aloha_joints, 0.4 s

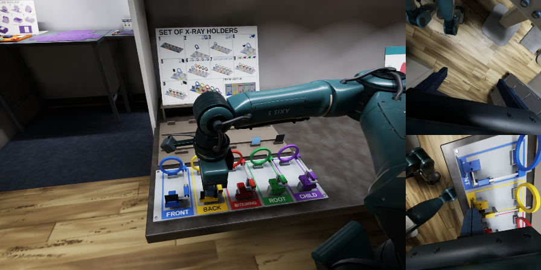R joints 93 56 -94 128 -90 87 3, 350 -195 82, 0 1 -100, 93 -36 0, 0. L joints 24 112 -4 125 120 -96 31, 285 379 242, 0 0 -100, 0 100 0, 110. Torso joints 276. Base. Head -29 37. Camera 105 -42 463, 70 -39 -60, -48 -87 0
[0.427, 1.961, -0.061, 2.178, 2.087, -1.670, 0.539, 1.00, 1.621, 0.983, -1.648, 2.238, -1.568, 1.517, 0.050, 0.00, 0.276, 0.000, 0.000, 0.000, -0.506, 0.647]

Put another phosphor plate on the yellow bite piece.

[0.427, 1.961, -0.061, 2.178, 2.087, -1.670, 0.539, 1.00, 1.615, 0.982, -1.652, 2.240, -1.576, 1.513, 0.052, 0.00, 0.276, 0.000, 0.000, 0.000, -0.504, 0.647]
